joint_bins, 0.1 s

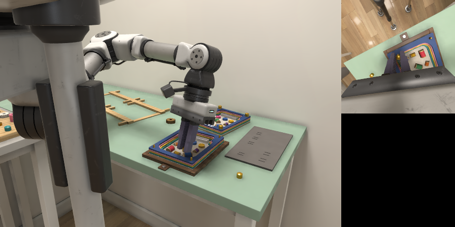R joints -11 105 79 129 57 90 95, 391 -267 59, -21 15 -97, 56 83 0, 13. Torso joints 543. Base. Camera -205 -377 371, 91 23 -35, 25 -97 1

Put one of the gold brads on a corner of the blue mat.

132 128 129 126 128 127 127 16 128 128 128 128
